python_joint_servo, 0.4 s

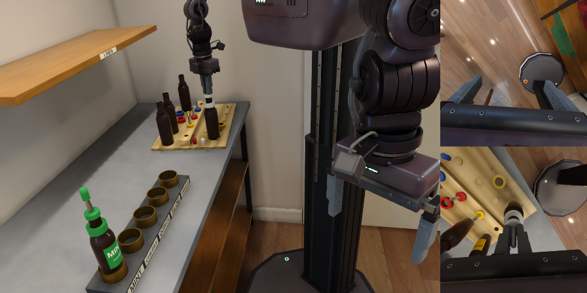R joints 38 132 -118 129 -15 -6 -116, 28 -467 212, 0 0 -100, -15 99 0, 11. L joints -29 98 15 125 -74 -3 127, 336 365 297, 0 0 -100, 0 -100 0, 110. Torso joints 928. Base. Camera 678 529 637, -49 -72 -49, -79 61 -11
right.servo_j([0.660, 2.300, -2.060, 2.259, -0.267, -0.107, -2.025])
right.gripper.move(0.011)
left.servo_j([-0.508, 1.704, 0.257, 2.179, -1.295, -0.047, 2.222])
left.gripper.move(0.110)
torso.move(0.928)
base.move(0.000, 0.000, 0.000)

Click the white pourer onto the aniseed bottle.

right.servo_j([0.649, 2.320, -2.042, 2.273, -0.276, -0.099, -2.024])
right.gripper.move(0.000)
left.servo_j([-0.509, 1.703, 0.256, 2.178, -1.293, -0.049, 2.221])
torso.move(0.929)
